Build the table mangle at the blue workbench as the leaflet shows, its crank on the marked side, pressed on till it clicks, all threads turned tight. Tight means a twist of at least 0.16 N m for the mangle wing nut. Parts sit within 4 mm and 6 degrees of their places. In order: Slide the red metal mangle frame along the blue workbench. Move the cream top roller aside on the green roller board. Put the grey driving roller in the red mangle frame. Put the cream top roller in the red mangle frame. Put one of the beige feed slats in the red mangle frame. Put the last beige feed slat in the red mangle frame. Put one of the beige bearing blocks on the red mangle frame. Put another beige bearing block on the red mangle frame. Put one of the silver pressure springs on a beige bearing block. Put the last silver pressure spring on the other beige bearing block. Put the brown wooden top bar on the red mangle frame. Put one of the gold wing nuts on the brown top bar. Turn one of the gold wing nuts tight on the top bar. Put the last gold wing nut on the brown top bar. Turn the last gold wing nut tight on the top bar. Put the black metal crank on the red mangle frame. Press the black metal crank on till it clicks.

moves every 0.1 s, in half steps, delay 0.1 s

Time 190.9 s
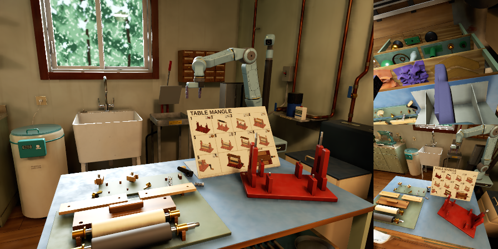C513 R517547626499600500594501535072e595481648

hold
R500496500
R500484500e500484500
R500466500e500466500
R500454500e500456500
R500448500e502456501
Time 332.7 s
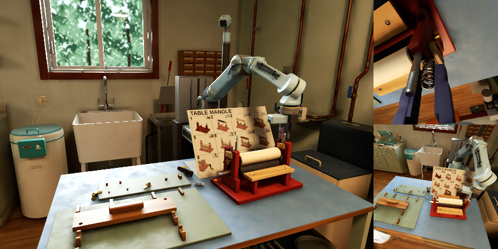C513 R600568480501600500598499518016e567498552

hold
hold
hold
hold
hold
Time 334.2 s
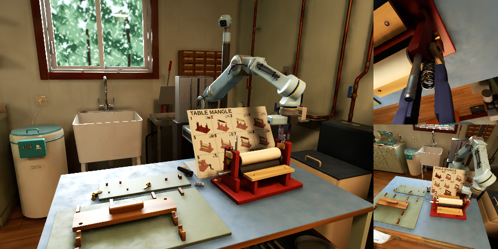C513 R600569480501600500598499518016e567498552

hold
hold
hold
hold
hold
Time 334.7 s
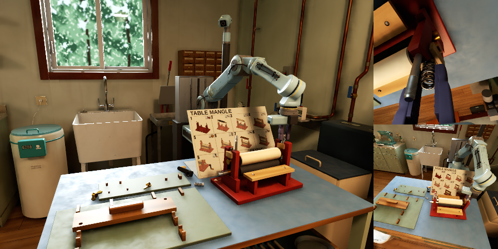C513 R600569480501600500598499518016e567498552

hold
hold
hold
hold
hold
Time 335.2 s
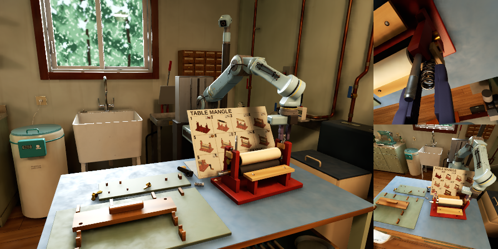C513 R600569480501600500598499518016e567498552

hold
hold
R500500500500500500510
R500500500500500500509
hold
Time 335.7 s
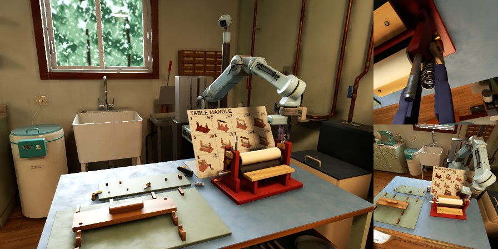C513 R600569480501600500598499518017e567498552

hold
hold
R502500501
R504500499
R504488499
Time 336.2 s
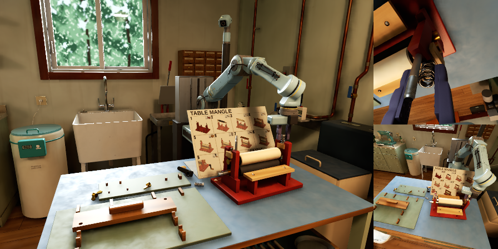C513 R600569480501600500598499518025e567498552

R502472501500500500511
R492458499
R480452498
R456464492
R430484489
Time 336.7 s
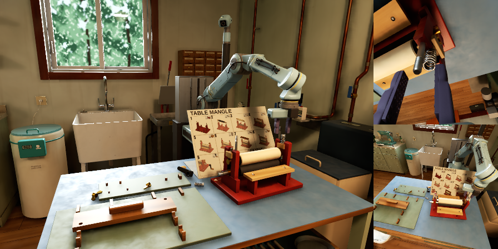C513 R599561480501600500598499518036e566496553

R406498486
R392500483500498500500
R384500483500480500500
R380500481500454500500
R376500480500440500500
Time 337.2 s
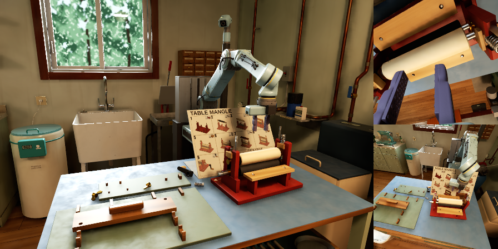C513 R573559476501600500597499524036e552491553

R378500481500436500500
R378500481498434499500
R380500481498434499500
R380506481500434500500
R382518482500436500500
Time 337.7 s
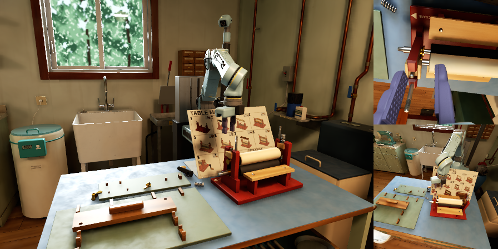C513 R540559470501600500567500574036e532491549

R394542484498436499500
R410570487498436499500
R442596491500446500500
R470614496500462500500
R490614499498480499500
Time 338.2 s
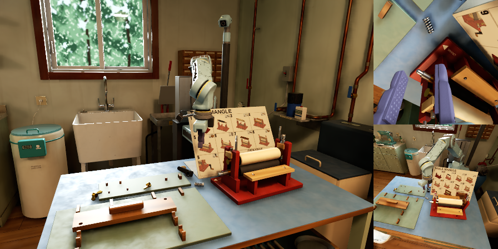C513 R514573465500600500515500599036e515501544

R498602499
R500582500
R500562500
R500536500
R500516500
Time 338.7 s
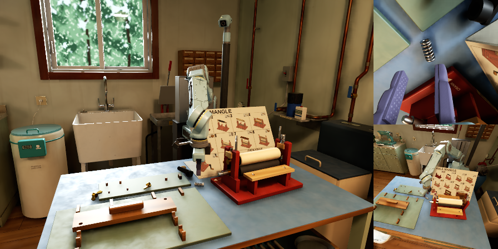C513 R513598465501600500506500600036e512511538

hold
hold
R509514499500500500492
R516530497
R514536496499502502500
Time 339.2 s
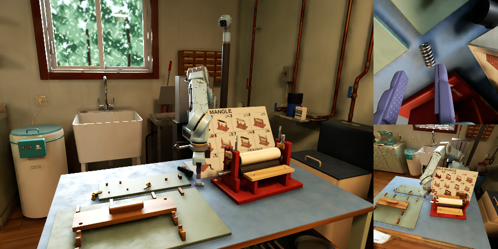C513 R513602465501600499506501600034e513513537

R509532497
R504528499
R503526499
R501522498
R501516496
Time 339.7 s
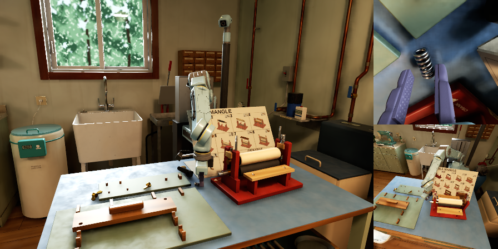C513 R516610464500600499507501600028e514518535

R499508497
hold
R500500500500500500472
R500500500
hold
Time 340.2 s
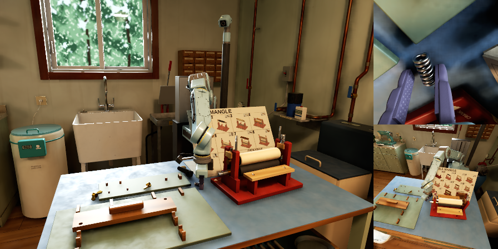C513 R516612464500600499507501600025e514520534

hold
hold
hold
hold
hold
R500482500
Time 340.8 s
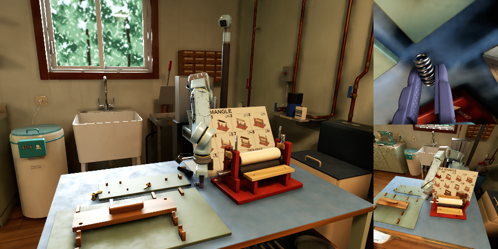C513 R516612464500600499507501600017e514520534

R500464500
R501446498501500498500
R503438499498500493500
R509432497490506472500
R514428496485510451500
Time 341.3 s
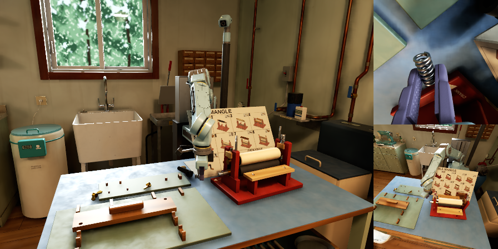C513 R516602464502600499507501600017e513514537

R513428494482510441500
R517424493480510439500
R519422494481512437500
R520422492483512436500
R525422487483510436500
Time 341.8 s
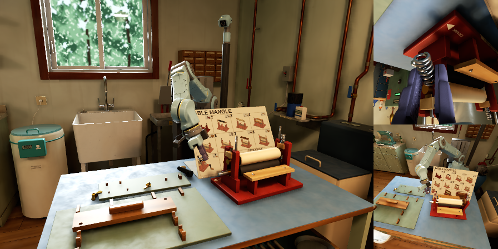C513 R520582462550585482519510598017e492508547

R534424486485508436500
R547438484486506434500
R559450480487506432500
R567468476488506433500
R567480476487504437500
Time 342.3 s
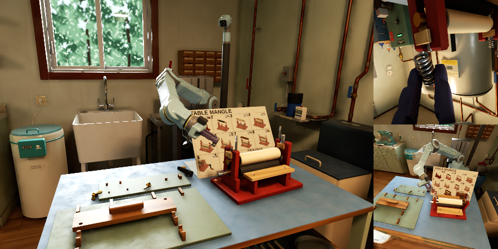C513 R531564459586540469531507595017e475519552

R554490482490502448500
R538494487494502462500
R521496494496502480500
R505500497500500494500
hold
